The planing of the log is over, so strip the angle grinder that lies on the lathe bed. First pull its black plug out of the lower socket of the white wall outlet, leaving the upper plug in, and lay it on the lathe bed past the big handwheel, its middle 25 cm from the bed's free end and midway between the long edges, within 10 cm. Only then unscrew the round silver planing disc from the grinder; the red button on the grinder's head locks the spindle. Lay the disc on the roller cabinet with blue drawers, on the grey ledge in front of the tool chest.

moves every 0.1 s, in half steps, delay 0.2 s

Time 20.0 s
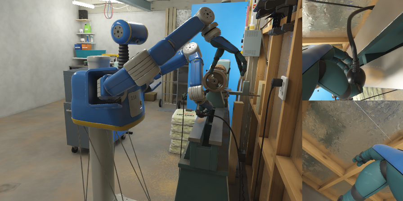C514 R574524463500600500592500461096t515488623i521606624m504606625e491518433 L575597557482575563404500473033t511474624i525426626m503426626e562508586

hold
hold
hold
hold
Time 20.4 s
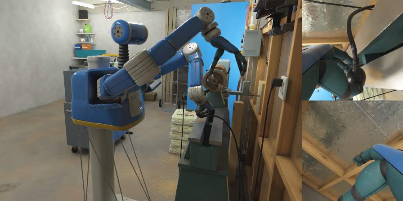C514 R574524463500600500592500461096t515488623i521606624m504606625e491518433 L575597556482575563404500473033t512474624i525426626m503427626e562509586

hold
hold
hold
L500498502500498498500
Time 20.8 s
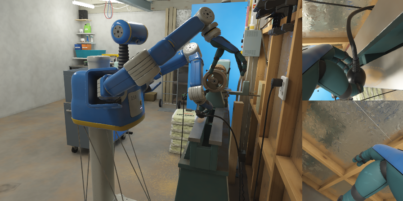C514 R574524463500600500592500461096t515488623i521606624m504606625e491518433 L575597557482575563404500473033t513474624i525426626m503427626e562509586

L498500500502490500500
L498504498504482501500
L498506498506478501500e504514474
L498508498506476501500e497506465
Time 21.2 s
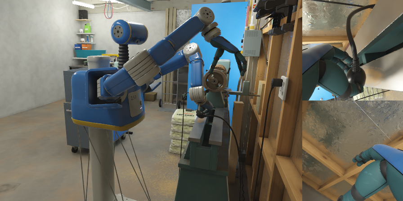C514 R574524463500600500592500461096t515488623i521606624m504606625e491518433 L575597556478574563405499468033t513474624i525426626m503427626e563510584

L498508498506474501500e495504465
L499508496504474501500e500512470
L498506498504476501500
L498508500504482501500
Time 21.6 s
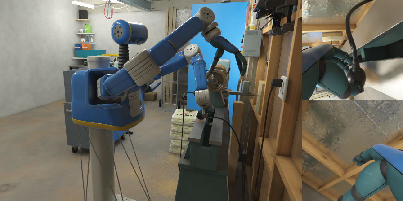C514 R574524463500600500592500461096t515488623i521606624m504606625e491518433 L575599555466571562412500452033t513474624i525426626m503427626e562511578

L498508502
L498506502
L498506502
L498506502
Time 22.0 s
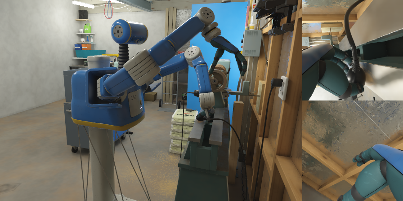C514 R574524463500600500592500461096t515488623i521606624m504606625e491518433 L575601555461569561416500445033t513474624i525426626m502427625e563514576

L497496504
hold
hold
L500498502
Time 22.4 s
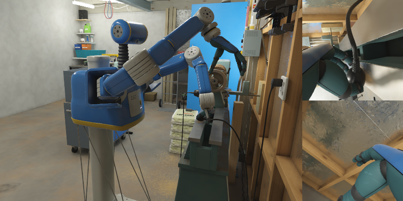C514 R574524463500600500592500461096t515488623i521606624m504606625e491518433 L575601555461569561416501446033t513474624i525426626m502427625e563514576

hold
hold
hold
hold
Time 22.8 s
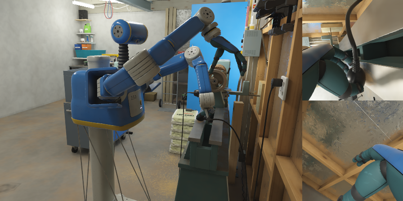C514 R574524463500600500592500461096t515488623i521606624m504606625e491518433 L575601555461569560416500446033t513474624i525426626m502427625e563514577

hold
Lt511452475m502518494
hold
hold
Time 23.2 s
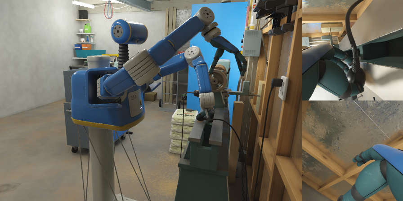C514 R574524463500600500592500461096t515488623i521606624m504606625e491518433 L575601555461569561416500446033t513474624i525426626m503427625e563514577

hold
hold
hold
hold
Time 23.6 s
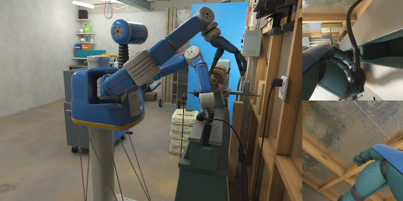C514 R574524463500600500592500461096t515488623i521606624m504606625e491518433 L575601555461569561416500446033t514474625i525426626m503427625e563514577

hold
R501504506508506497500t500501500 Lt508462484i495525492m501514496
R505510511519514497500t500507502i500496501m500497500 Lt503486497i498509498m500505499
R508518515535526495500t500503501m500496500 Lt500501500i501499500m500499500
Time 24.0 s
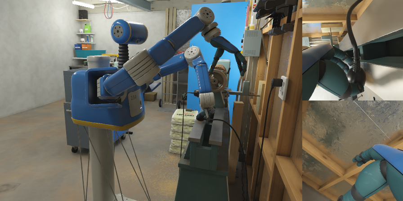C514 R574524463500600502592501460096t515488623i521606624m504606625e491518433 L575601555461569561416500446033t514474625i525426626m503427625e563514577

R511524520547536494500t500513503i500494502m500496501 L500498502500498500500t500503500i502497500m500497500
R513530522561546494500t500502500i500498500m500496500 Lt501504500i501495500m500496500
R515534522571556496500t500506501i500495501m500498500 Lt502519499i499484499m501485499
R515534520579562499500t500498499i500499500m500497500 L498496502t502529499i497476499m501474499
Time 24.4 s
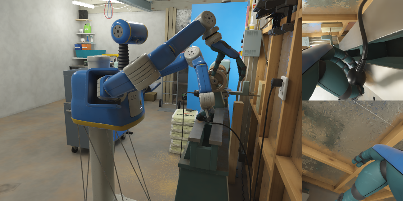C514 R577529468507595530581511443088t515498626i521600626m504602626e491523430 L575601555460569560417500445040t513478625i526422626m503423626e563514577

R512530516580566503500t500501499m500496500 L498494500t501527499i497478499m501476500
R511526512582568507500i500505498m500496500 L498486498t501515500i496488499m501489500
R507524507583570511500t500502500i500499498m500496500 L501476496i497495499
R506524501582570517500t500503500i500502499m500499500 L504462488498504500500i499502501
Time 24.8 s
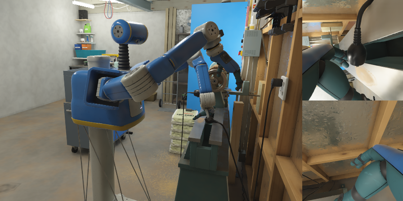C514 R580534472529569567552547429083t515498625i521595627m504597626e489532426 L575600555461569560417500445096t515508624i523395625m504397626e563514577

R503524496582568521500t500517501i500497501m500495500 L505452480498508498500e481468489
R501524490583568526500t500503500i500500499 L503440464496522497500i500503501e472458482
R496526487583568530500t500501500i500494499m500495500 L497432449496534497500e465450477
R492528483582568534500t500496499m500497500 L493422432494552499500e449436473
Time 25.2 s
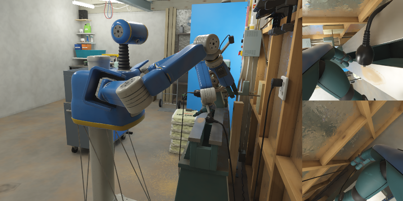C514 R583539471560529574509590457071t515507625i521593627m504592626e484541422 L576591549467571562412500453096t515508624i521398625m504398625e560508575

R490528483582566537500t500507499i500502500m500497499 L490420424492564499500e443432476
R487530480581564541500t500501500i500499500m500496500 L492428424492572499500e451442491
R482530481581564545500t500502500i500498499m500495500 L496440429492574499500e467458506
R478532481580562549500t500504500i500500499m500498500 L501456437494576499500e479470517
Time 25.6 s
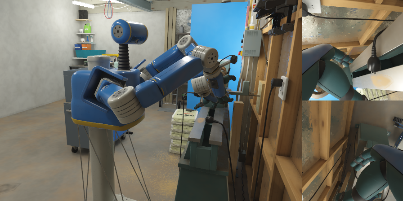C514 R582544467582512556481598507066t515509625i521592626m504588625e477548419 L576578536491574567401500488095t515508624i521398625m504398625e550496572

R478534485582560552500t501518498i500494500m500495499 L504466442496578501500e488476529
R474532484581558554500t500502500i500495500m500497500 L505472448498578502500e495482536
R470532486583556556500t500499500m500496500 L505472448496578501500e500484544
R463530487583552558500i500496500 L505472450496576501500e505490553
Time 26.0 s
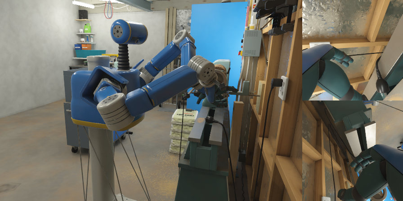C514 R579551462594519527467568566051t516518624i521585626m504583625e469552417 L578571524525575561408499539095t515508624i521398625m504398625e547490577

R461528491583550560500t500501500i500495500m500496500 L503474452496576501500e510498558
R460524495582546562500 L501476452498578502500e514504562
R460520495582544562500t500504500i500495500m500495500 L496478453497578504500e518510563
R458516496584542562500i500498500m500499500 L494482457497576504500e520516563
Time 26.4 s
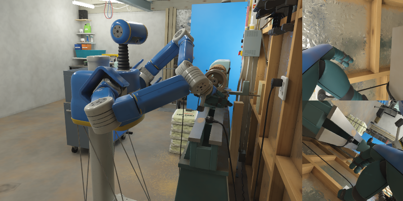C514 R571558459588546513481509598050t516515624i521580626m504579625e459554415 L579566513551576539440500580095t515508624i521398625m504398625e548489588

R456512498584540564500t500514498i500491499m500496499 L490484458497576504500e520520559
R458506498582536564500t500503500i500497500m500499500 L488484458499578504500e519524553
R460502499580532562500t501514497i500489498m500494499 L490484458499578504500e518524543
R466498499572528552500t500498501i500498500m500497501 L491486460499572504500e514520530
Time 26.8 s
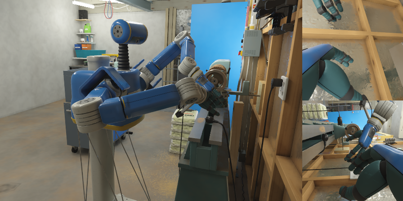C514 R561562458565571527521449583036t516523624i521573625m504575625e449553414 L578563501562578505494499600095t515508624i521398625m504398625e551492599

R470496498560522545500t500505499i500496499m500498500 L493488463497566504500
R478494497544514532500t501515496i500490498m500495499 L496488471498550502500
R484494500530508520500t500501500i500499500m500499500 L497490481498534502500
R492494503515504510500t500508498i500495499m500496499 L497492492498518500500
